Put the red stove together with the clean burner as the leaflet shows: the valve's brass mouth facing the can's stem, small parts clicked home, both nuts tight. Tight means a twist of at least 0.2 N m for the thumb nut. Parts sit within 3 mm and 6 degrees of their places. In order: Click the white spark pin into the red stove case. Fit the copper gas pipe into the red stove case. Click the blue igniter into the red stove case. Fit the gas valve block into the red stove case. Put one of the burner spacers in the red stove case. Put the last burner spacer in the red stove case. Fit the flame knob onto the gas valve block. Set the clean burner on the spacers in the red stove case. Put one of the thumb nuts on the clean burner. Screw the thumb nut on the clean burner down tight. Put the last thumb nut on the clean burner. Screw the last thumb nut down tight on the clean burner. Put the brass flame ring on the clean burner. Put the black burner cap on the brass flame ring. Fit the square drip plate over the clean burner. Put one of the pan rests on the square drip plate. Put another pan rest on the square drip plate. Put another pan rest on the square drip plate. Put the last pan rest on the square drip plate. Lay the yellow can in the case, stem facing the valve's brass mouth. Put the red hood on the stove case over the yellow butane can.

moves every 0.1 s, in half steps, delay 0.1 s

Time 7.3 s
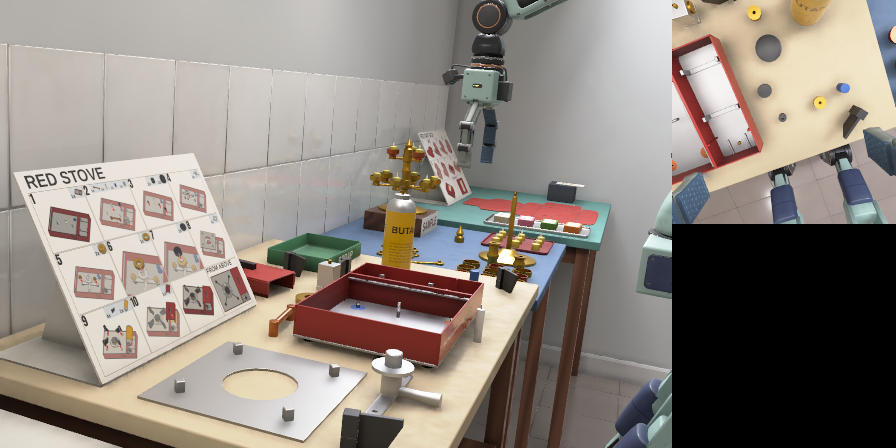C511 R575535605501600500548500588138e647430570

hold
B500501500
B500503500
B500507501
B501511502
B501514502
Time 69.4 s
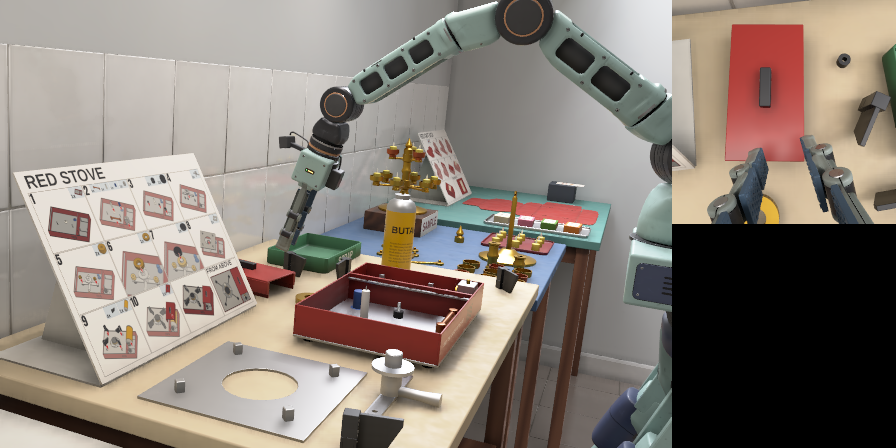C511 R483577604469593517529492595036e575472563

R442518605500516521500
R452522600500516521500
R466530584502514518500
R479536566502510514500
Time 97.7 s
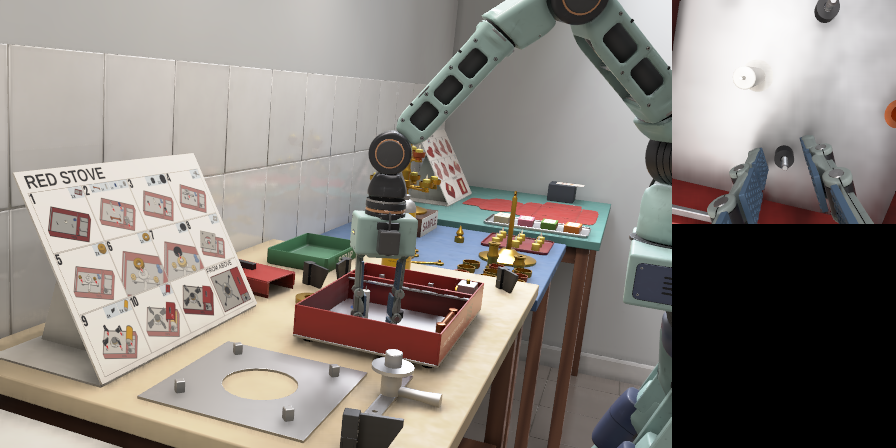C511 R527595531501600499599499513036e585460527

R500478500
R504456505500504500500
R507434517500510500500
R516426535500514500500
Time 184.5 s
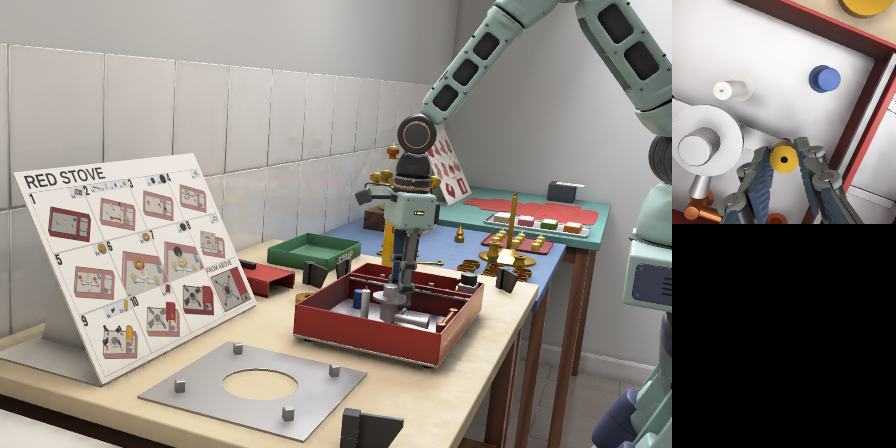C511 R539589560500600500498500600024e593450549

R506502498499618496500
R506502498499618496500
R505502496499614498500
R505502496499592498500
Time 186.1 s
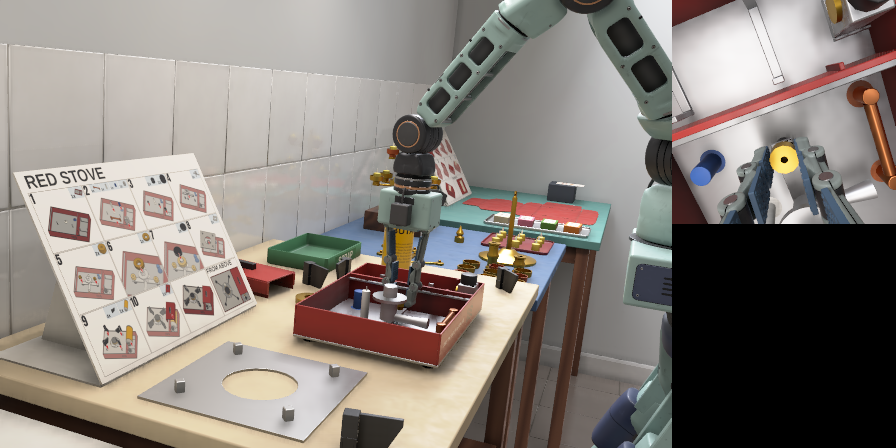C511 R540589560500600500583500445024e590455528

R500500500500496500500
hold
hold
hold
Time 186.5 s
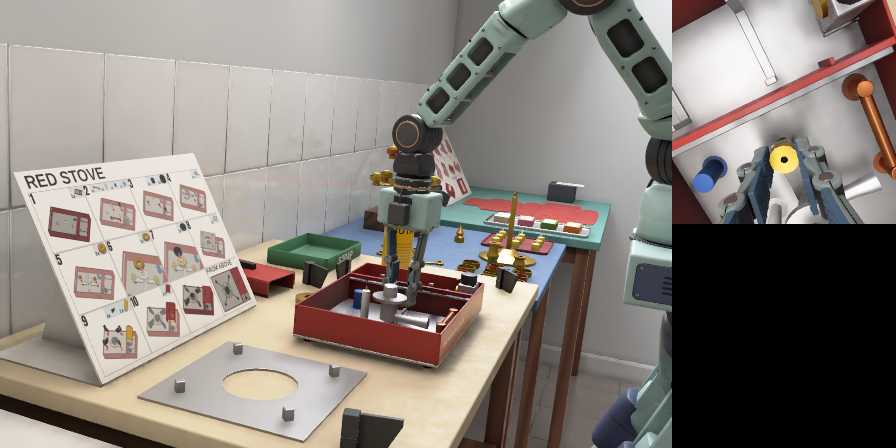C511 R540589560500600500584500445024e590455527

hold
R500500500500514500500
R500500500500526500500
R500500500500522500500
hold
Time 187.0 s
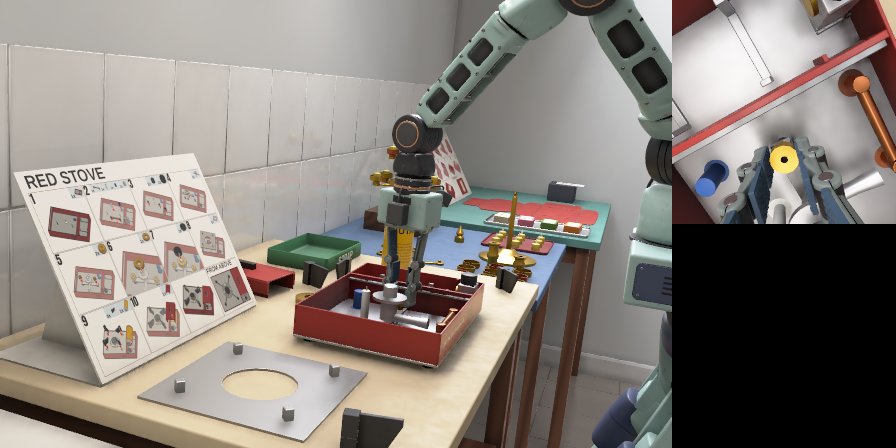C511 R540589560500600500579500438024e590455526

hold
R500500500500502500520
hold
hold
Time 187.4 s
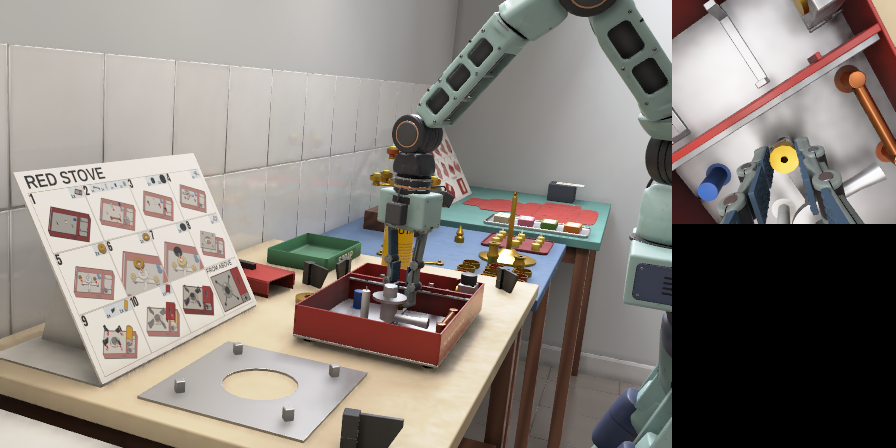C511 R540589560500600500576500435028e590455526

hold
R500498500
R500482500
R501462502500494500500
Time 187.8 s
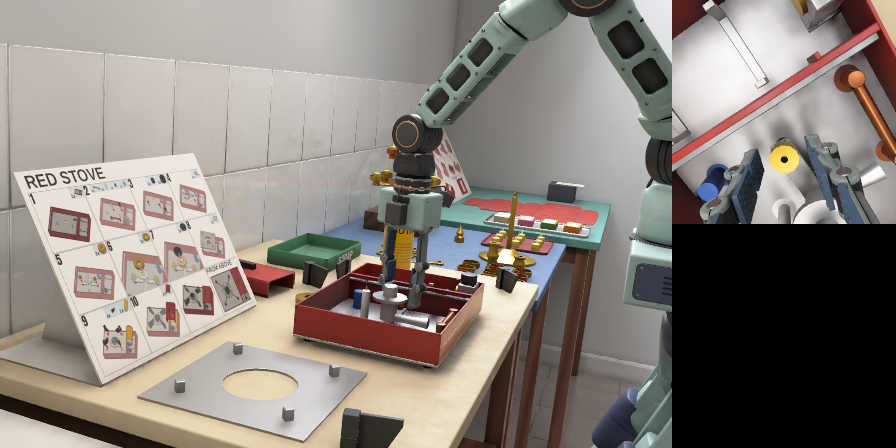C511 R540589560500600500576500435044e590455526

R499446515500478500500
R498442532500460500500
R491448562500448500500
R489462583500440500500
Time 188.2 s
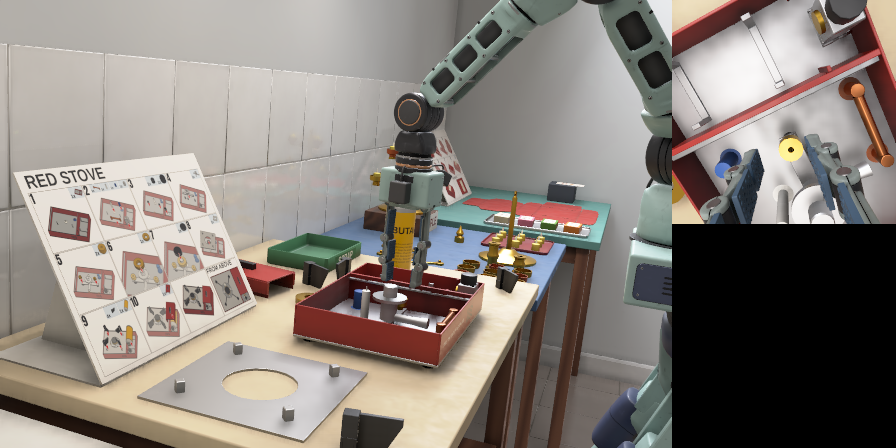C511 R539577565500600500588500452044e596449532

R486474599500436500500
R488486605500436500500
R487494603500436500500
R486498606502434499500
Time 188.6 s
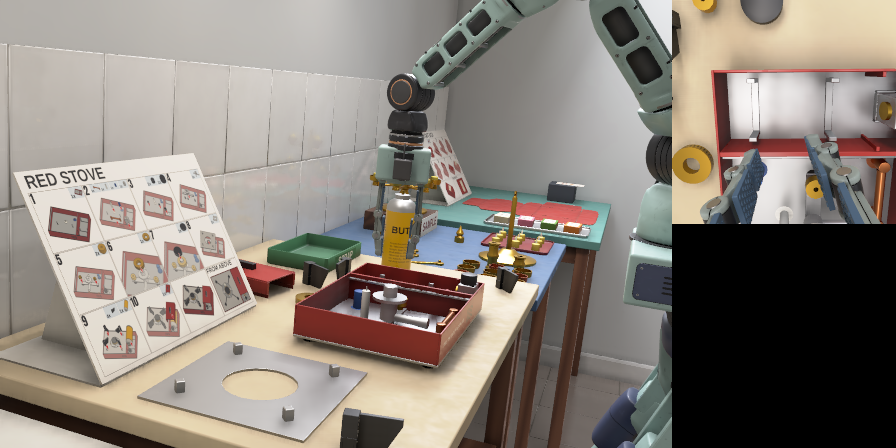C511 R536572586500600500600500498044e593449547

R487504603502436499500
R487510603501436502500
R487516603501436502500
R488522599501436502500
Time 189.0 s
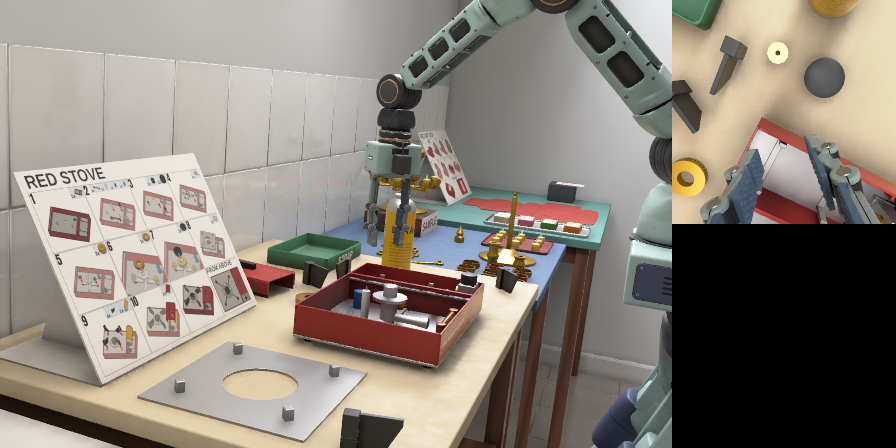C511 R534573609500600500589500546044e588455564

R489532583501442502500
R491540570501450502500
R493544551503458501500
R495544531503466501500
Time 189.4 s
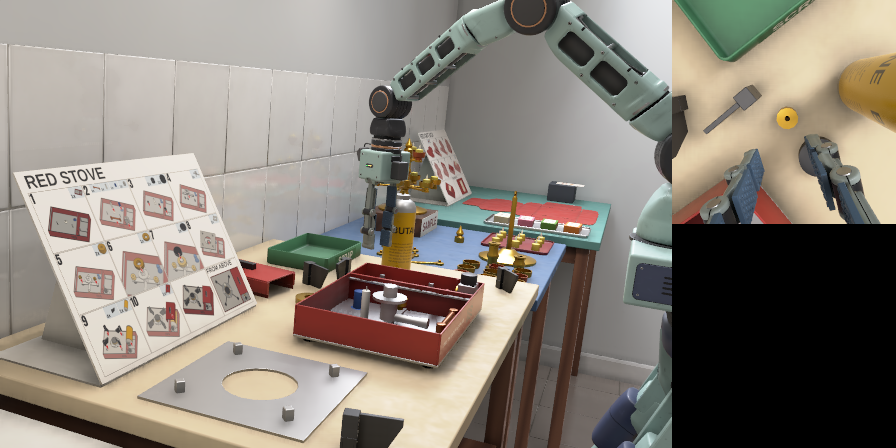C511 R532581626500600499563500578044e585464577

R497536511501474502500
R497526505501482502500
R499516503503490501500
hold
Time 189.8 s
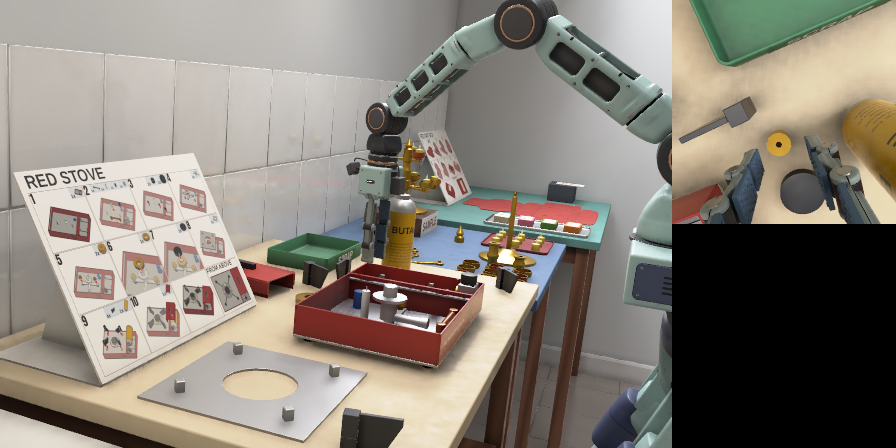C511 R531588629500600500548500588044e584467580

R499500498500500500500
R500498500
hold
R499502498
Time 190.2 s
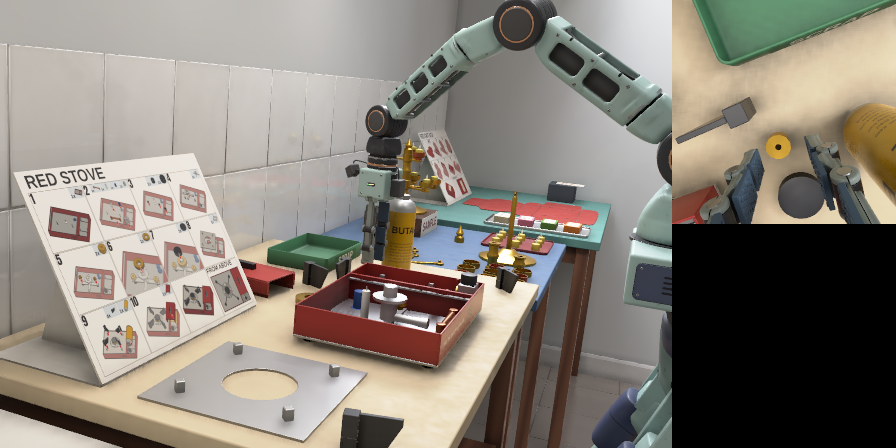C511 R531588629500600500548500588044e584467580

R496514495
R491528492
R492530496
R499526498
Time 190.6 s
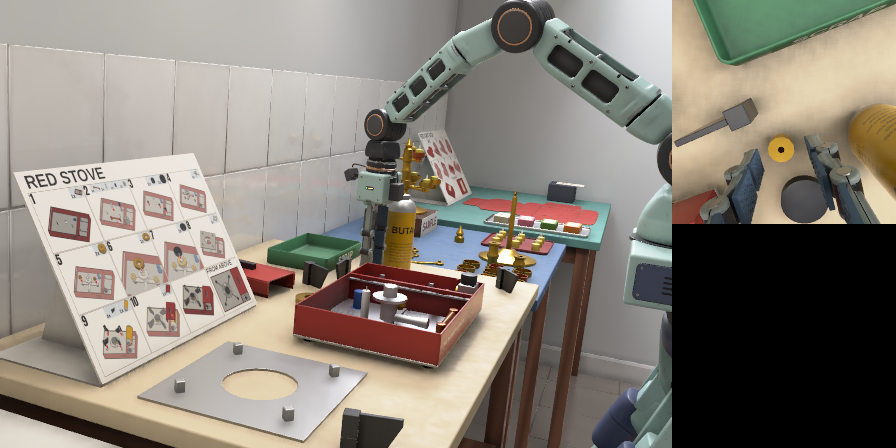C511 R530592628500600500548500588044e582470581

R502518499
R502516499
R500510500
hold
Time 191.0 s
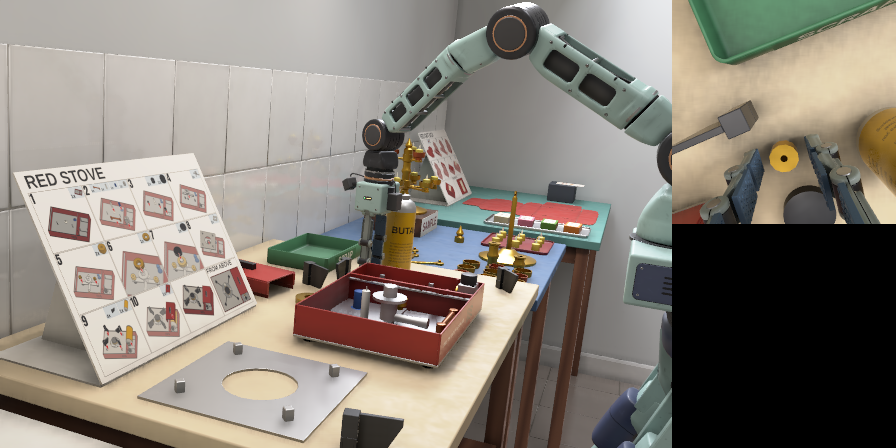C511 R530596628500600500548500588044e581472581

hold
R500498500500498500470
hold
R500500500500500500500
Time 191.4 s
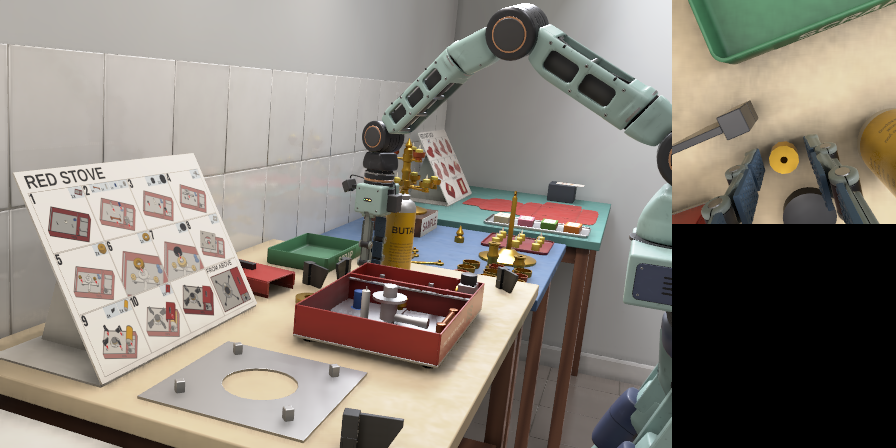C511 R530596628500600500547500588038e581472581

hold
hold
hold
R500498500
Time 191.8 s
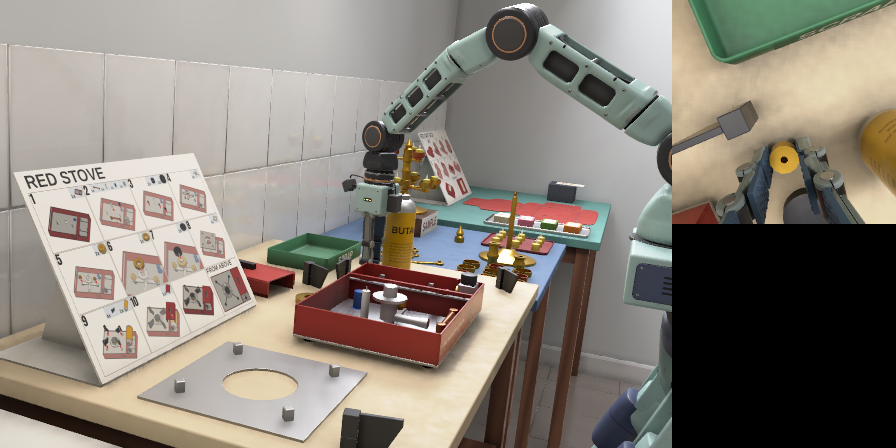C511 R530596628500600500547500588025e581472581

R500482500500496500500
R499462498500490500500
R499440485500474500500
R500430466500458500500
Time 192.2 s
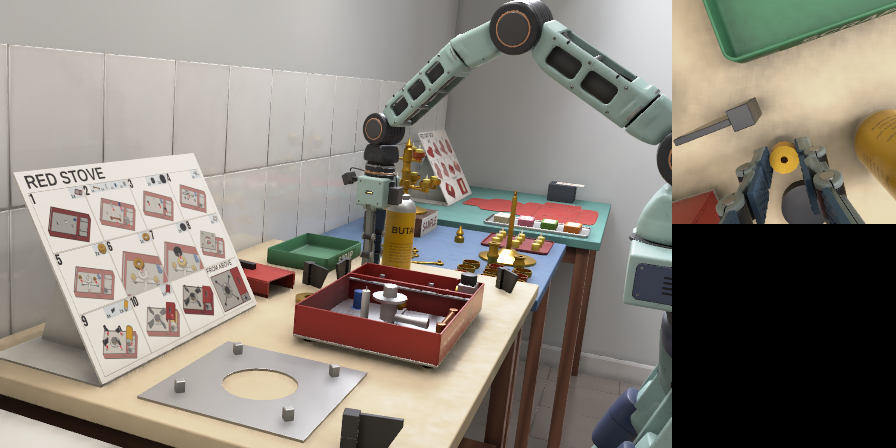C511 R530591628500600500542500591025e582469581

R499428439500446500500
R497436415500438500500
R496450398501436497500e528452449
R496462392501436497500e526460450
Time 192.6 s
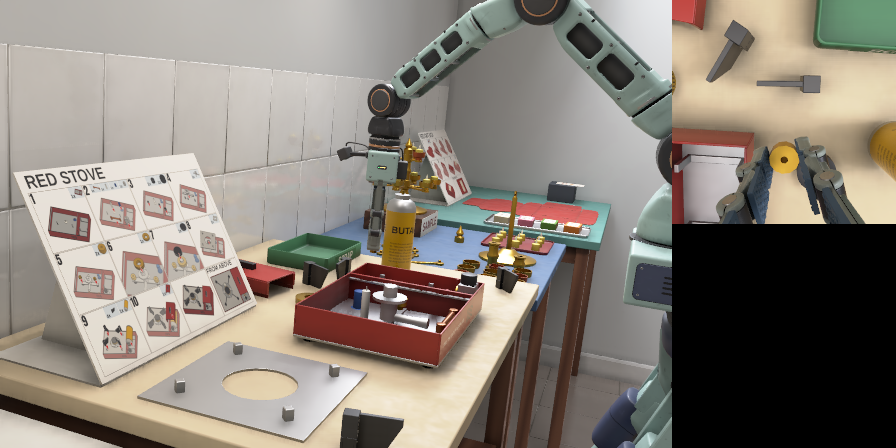C511 R530576613499600500501500600025e590457574

R496472385499434498500e526466456
R499476387499434498500
R498482385500434500500
R496486384500436500500
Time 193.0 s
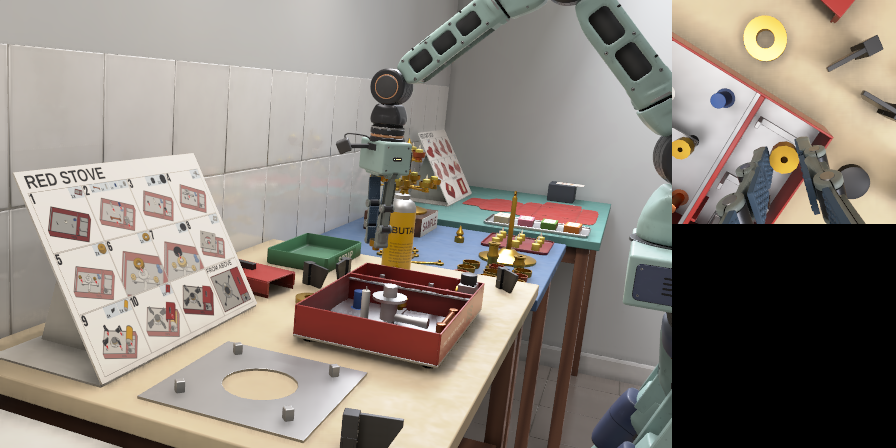C511 R529570585499600501448499585025e597448562

R498490383499436498500
R496492385499436498500
R496496384498434501500
R498500383498434501500
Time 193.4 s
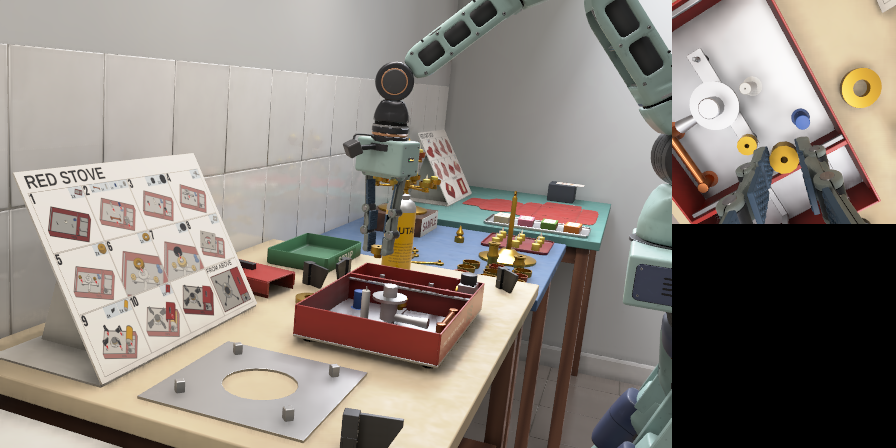C511 R528568560500600501413499549025e598445556

R498504385500436500500
R497508387500438500500
R496516398498442501500
R497526415498450501500
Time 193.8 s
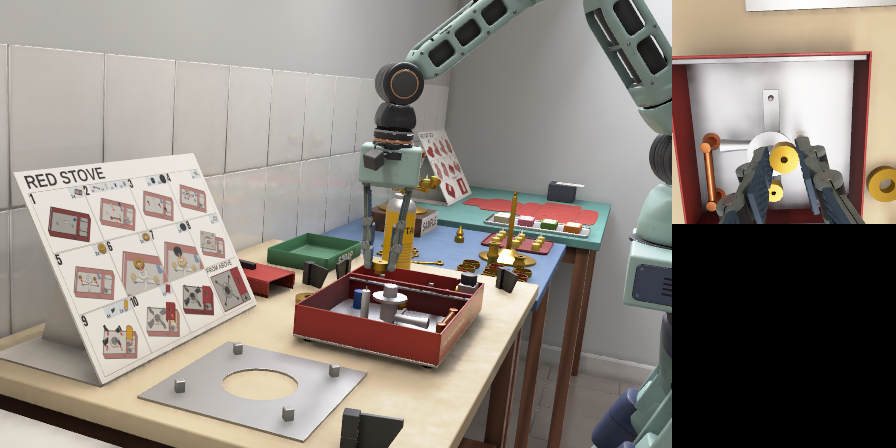C511 R527570536500600500400500504025e596447550

R498542450498468501500
R500554479498484501500
R499550496498494501500
R501534502
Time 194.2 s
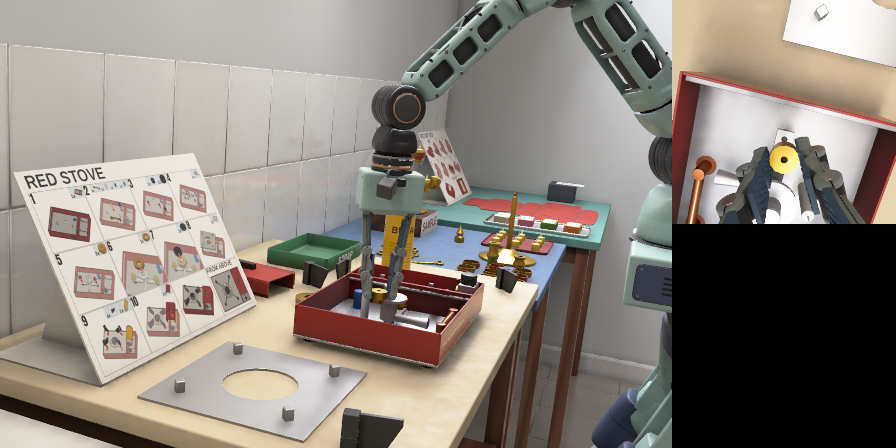C511 R527579529500600500401500488025e591451548

R501518502
hold
R500500500
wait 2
R501504502502500499500
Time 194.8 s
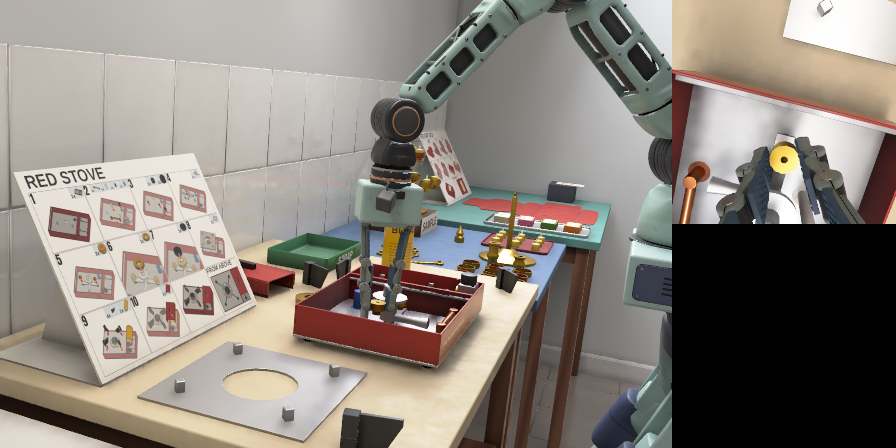C511 R527583529499600499401499488025e589453548

R501508504
R501508504501500497500
R501508504
R499510503
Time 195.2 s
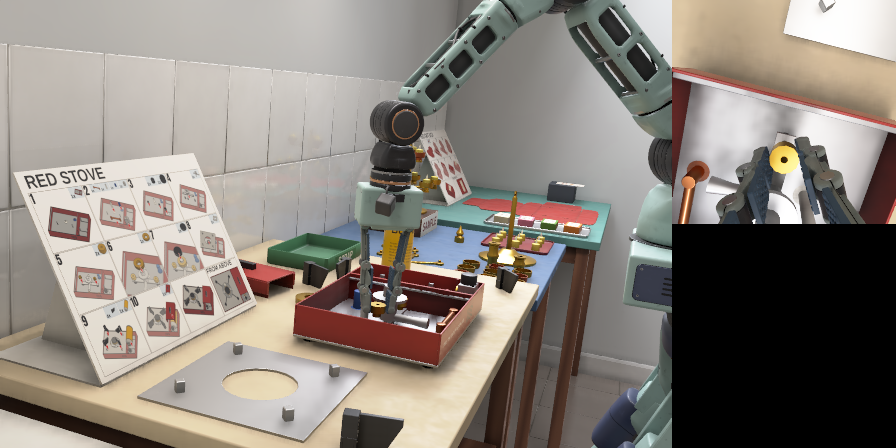C511 R527584530501600501401501488025e588454548

R498510501
R500508500
R500508500
R500508500499500498500
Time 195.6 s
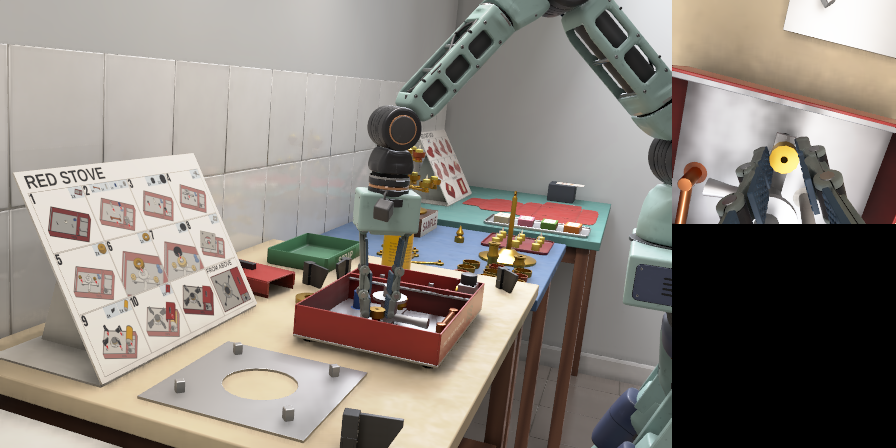C511 R527586530501600501401501488025e587455548

R500508500
R500510500
R500508500
R500504500
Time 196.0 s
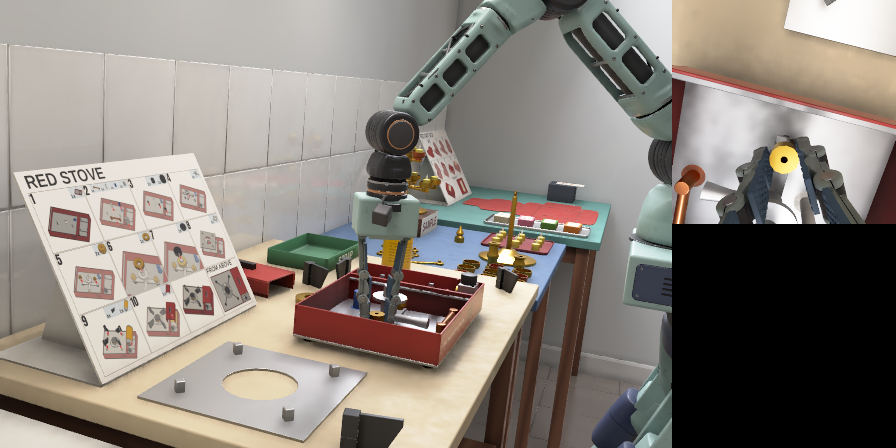C511 R527588530502600500401502488025e586456548

hold
hold
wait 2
R500500500501550502500e507494475
R500500500501598502500
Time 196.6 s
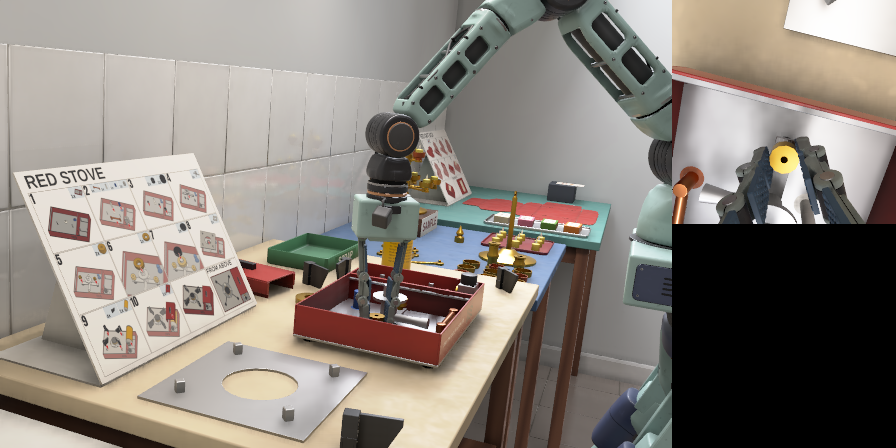C511 R527588530501600500400501503025e586456546

R500502500501616502500
R500502500501618502500
R502502499501618502500
R502502499500616500500
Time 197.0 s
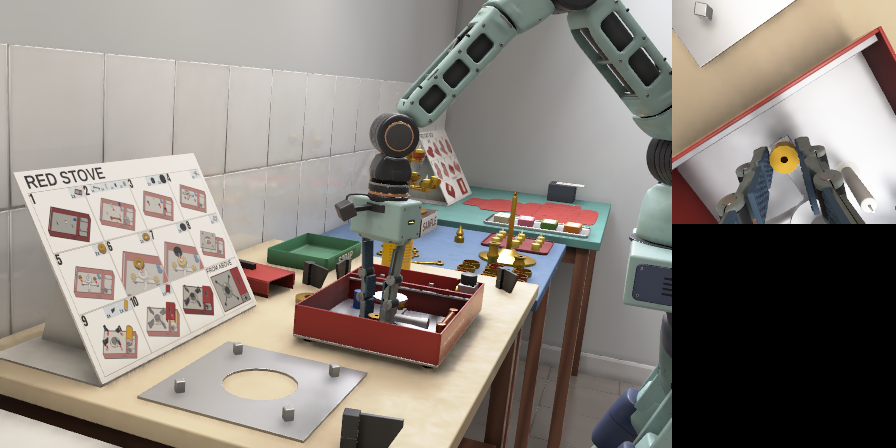C511 R527588530500600500439500579025e588455538

R502502499499616498500
R502502499499616498500e505506452
R503502497499618498500
R503502497499618498500
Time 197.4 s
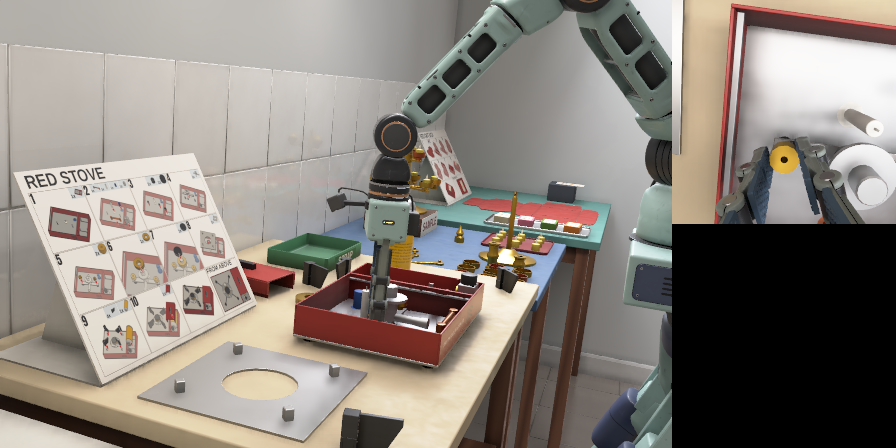C511 R527588530500600500511500599025e589456531

R503502497499618498500
R503502497499616498500
R503504497499616498500
R503504495499616498500
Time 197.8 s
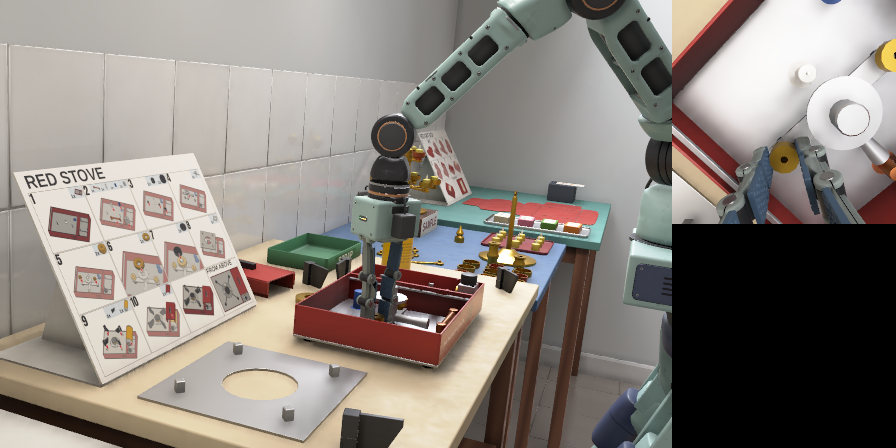C511 R527588530500600500590500544025e590458519

R503504495500618500500
R503504495500618500500e508520453
R503504495497620499500
R503504495497618499500
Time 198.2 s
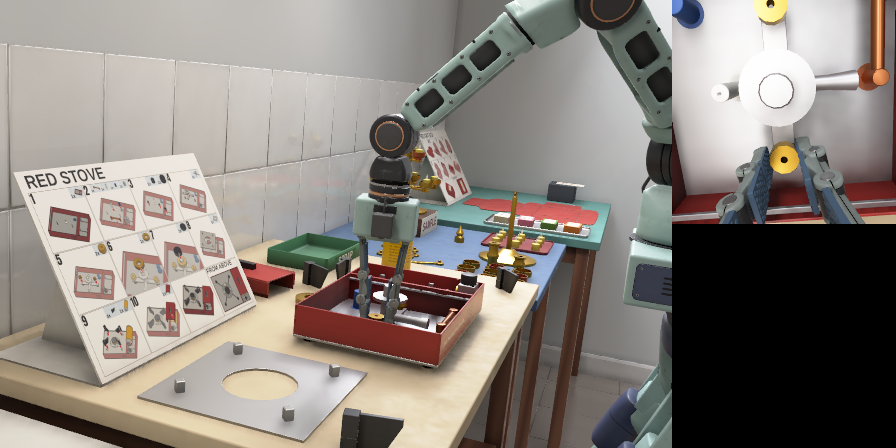C511 R527588530500600500591500458025e592462511

R503504495499618498500
R501504496499608498500
R501504496499568498500e503522470
R501504496499522498500
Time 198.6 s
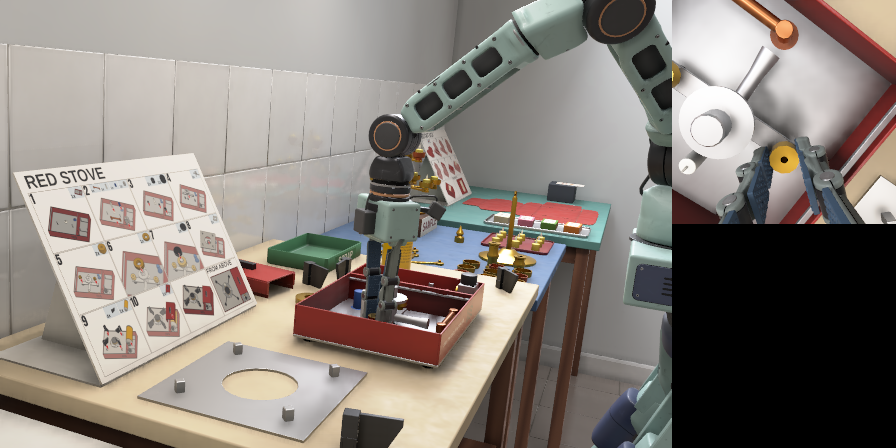C511 R527588530500600500539501408025e593466503

hold
hold
R501502496498500501510
R501498496498492501509
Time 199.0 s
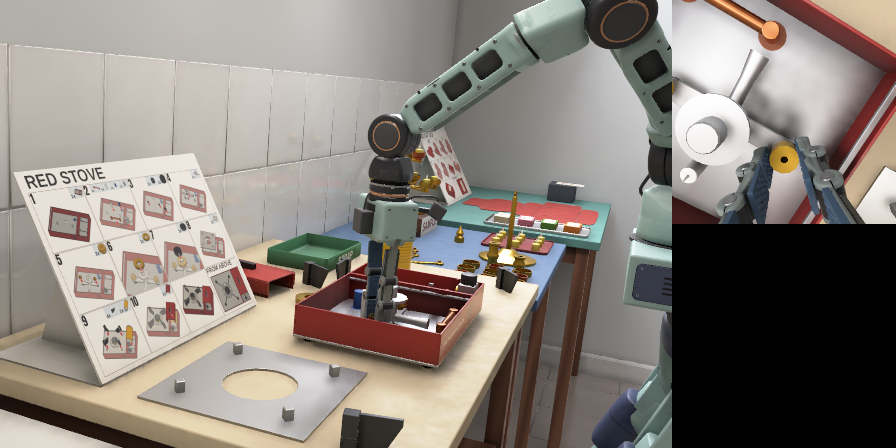C511 R527588530500600500536500407026e593467502

R501492496497450499500
R500486500500406500500
R499488503501384502500
R500494500501382502500
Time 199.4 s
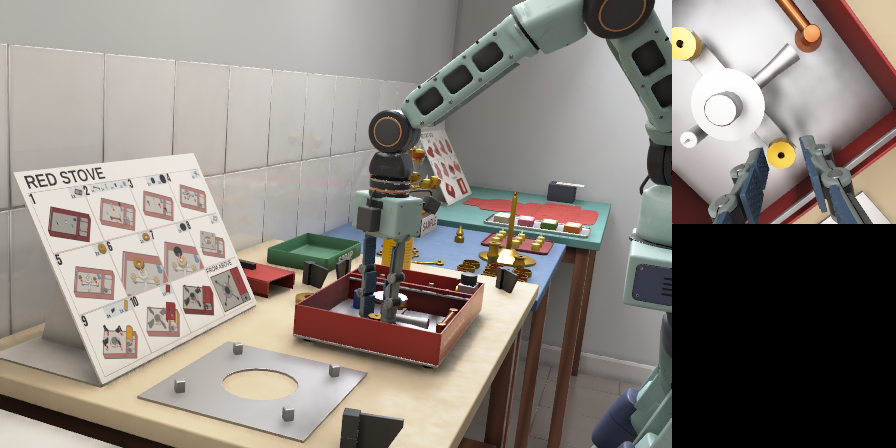C511 R527586530500600500575500434035e593463506

R500498500500384500500
R500498500500384500500
R500498500501386502500
R500500500501384502500
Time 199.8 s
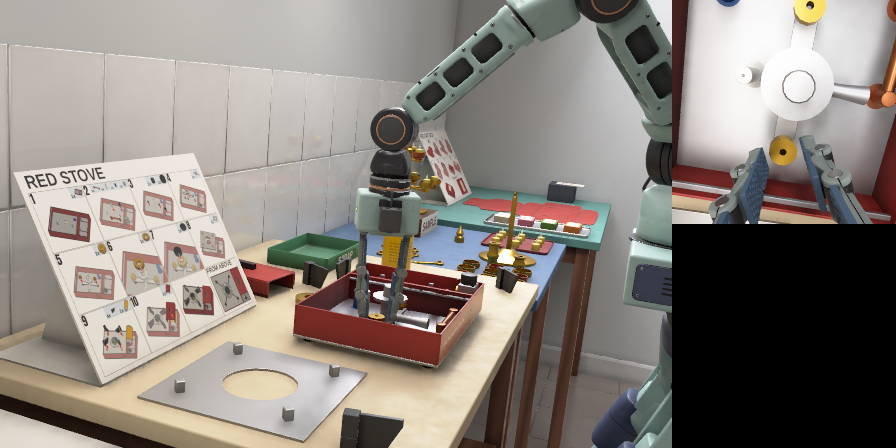C511 R527586530500600500599500515035e592458516

R500500500500382500500
R501500502500384500500e493492536
R498500501501386502500
R500500500501386502500
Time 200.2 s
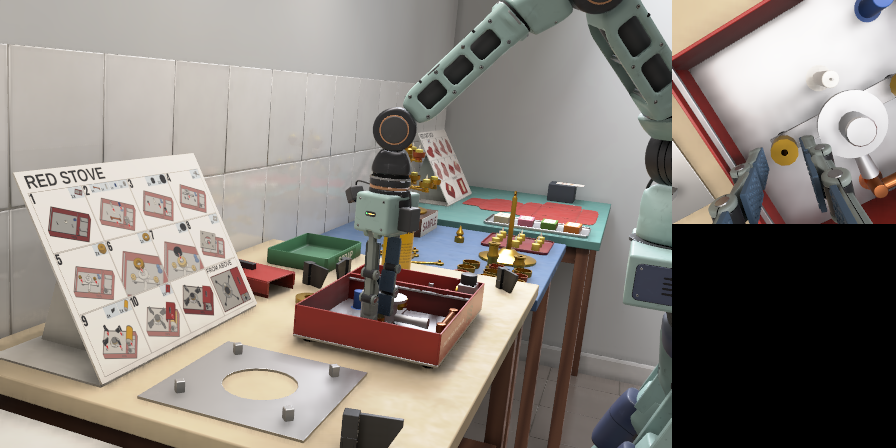C511 R527586530500600500541500591035e591455526

R500500500500384500500
R500500500500384500500
R500500500501384502500
R500500500501384502500
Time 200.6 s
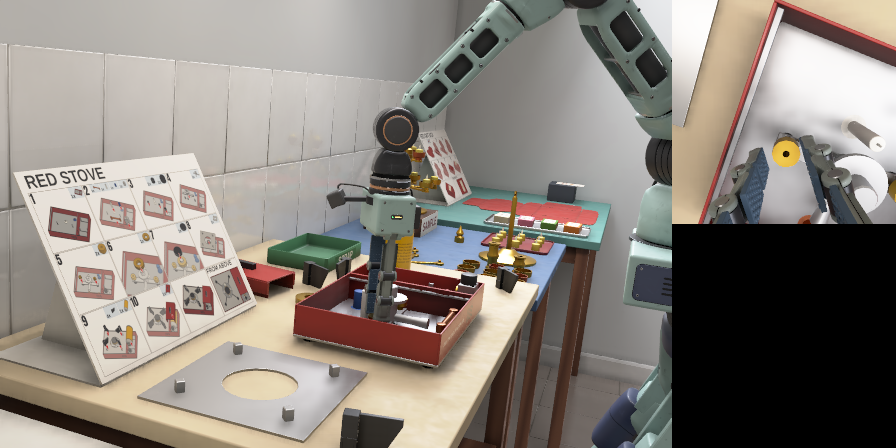C511 R527586530500600500466500594034e590454533

R500500500500386500500
R500500500500386500500
R500502500500384500500e493502532
R500502500501384502500
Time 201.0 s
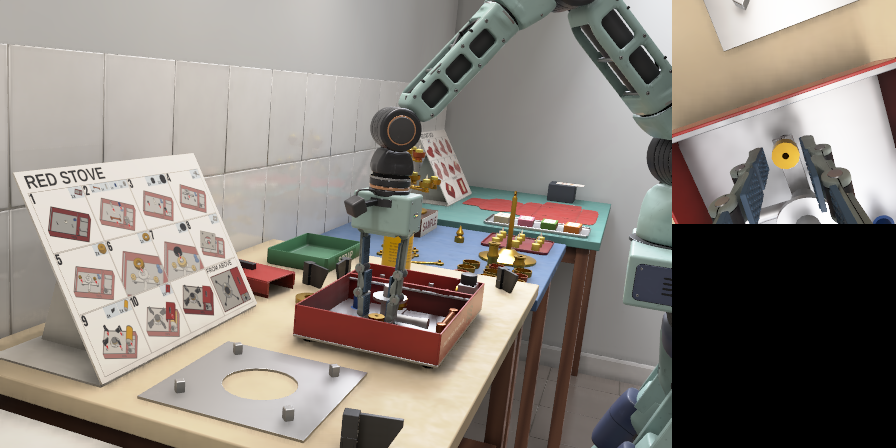C511 R527586530500600499403500524034e588454543

R500500500501382502500
R501500502501384502500
R500504500501386502500
R500510500502384499500
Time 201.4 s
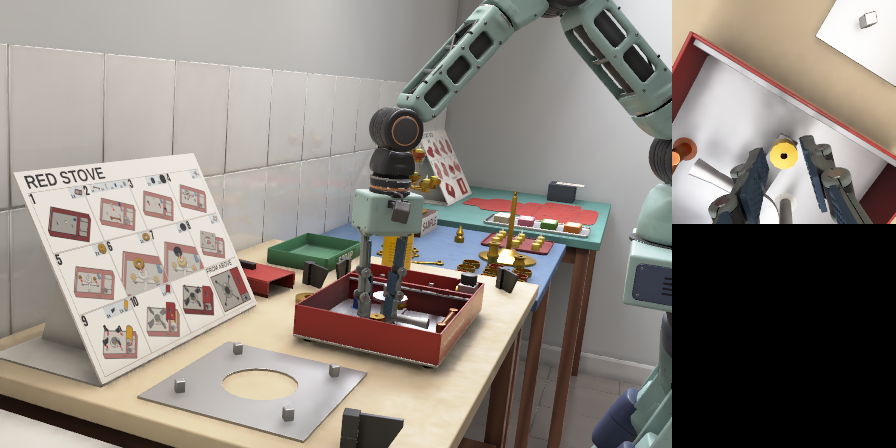C511 R527586530500600499413499450034e587455549

R500514500502382499500
R498516501501394502500
R500510500499432503500
hold
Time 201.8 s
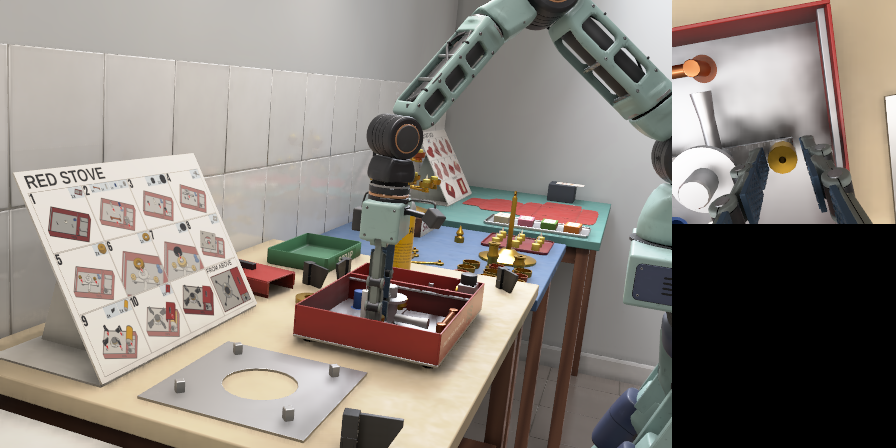C511 R527589529500600500479500402035e584459559

hold
R500500500500500500500
hold
R500500500499500498479
R501498502
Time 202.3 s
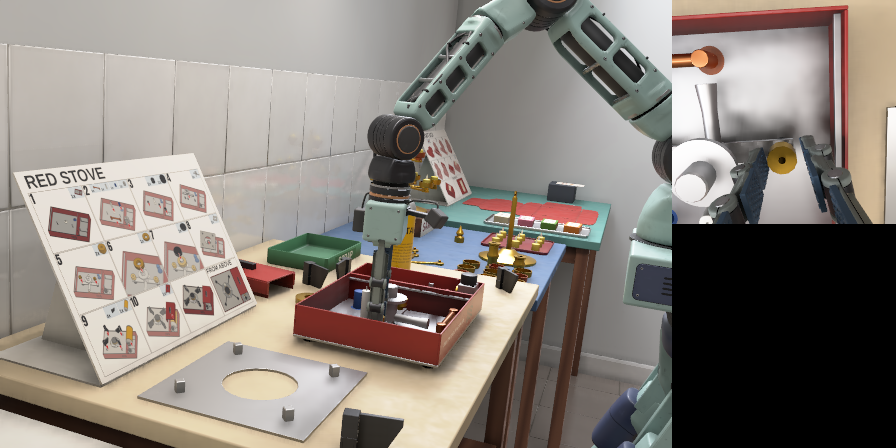C511 R527589529500600499481499402033e584459559

R501498504500510500500
R502498499500550500500
R502498499500594500500
R502498499500612500500
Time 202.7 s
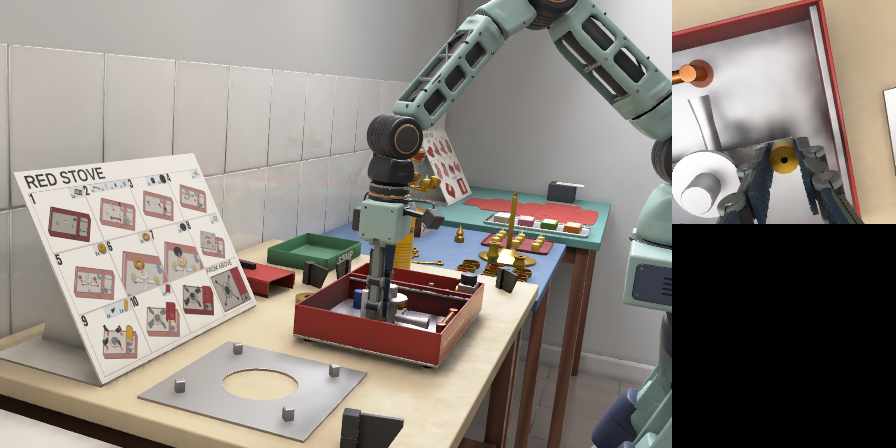C511 R527589530500600499448499415024e585458556

R502498499499618498500e508488453
R502498499499618498500
R502498499499618498500
R502498499499616498500
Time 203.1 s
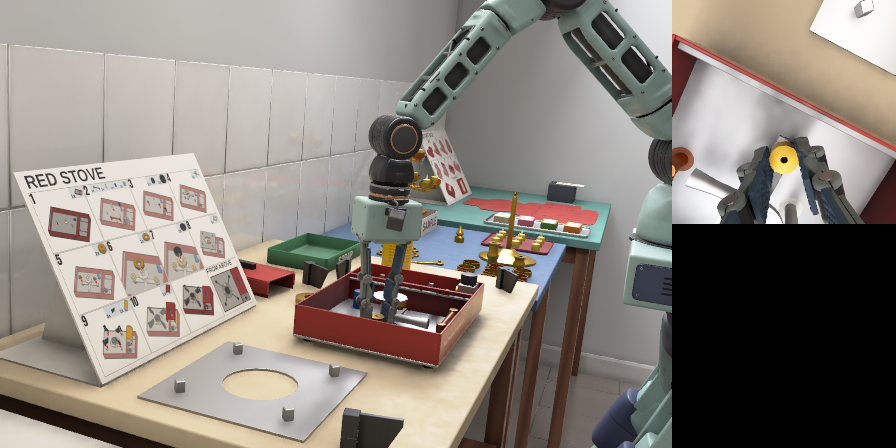C511 R527589530500600500401500487024e586456546

R502498499499618498500
R502498499499618498500
R502498499499618498500
R502498499497620499500e507502456
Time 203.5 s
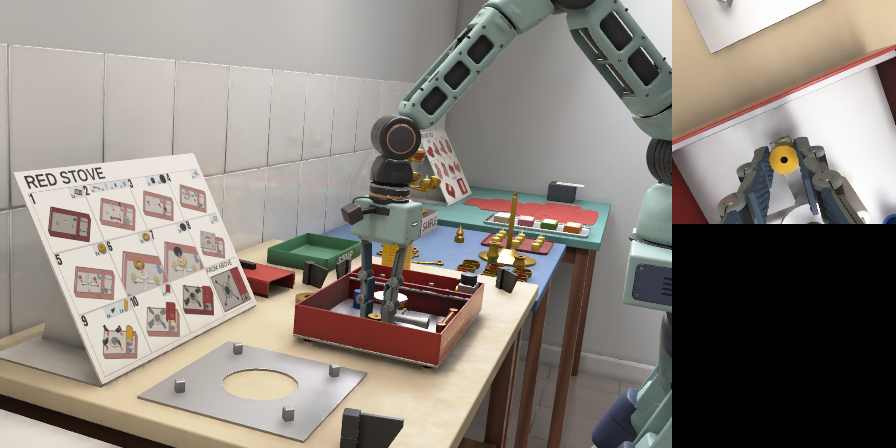C511 R527589530500600500428500569024e587455538

R502500499497618499500
R502500499499616498500
R502500499499618496500
R502500499497620497500
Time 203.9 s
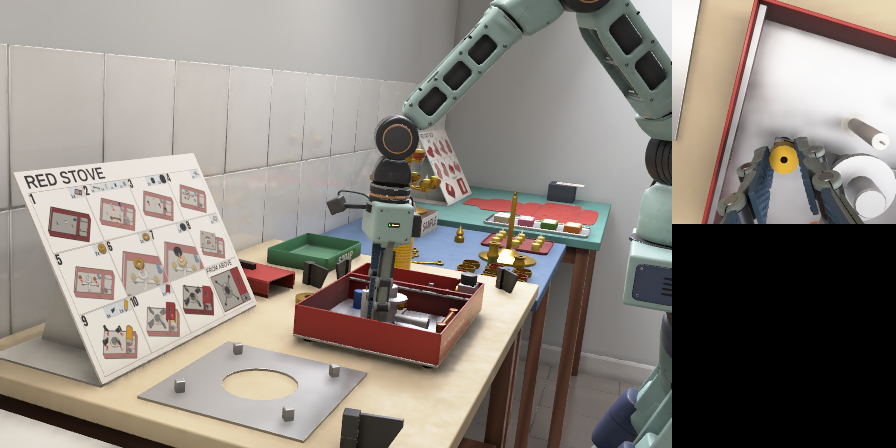C511 R527589530500600500509500600024e589456528

R504500499497616499500
R503500497497616499500
R503500497497616499500
R501500497499616498500e507516456
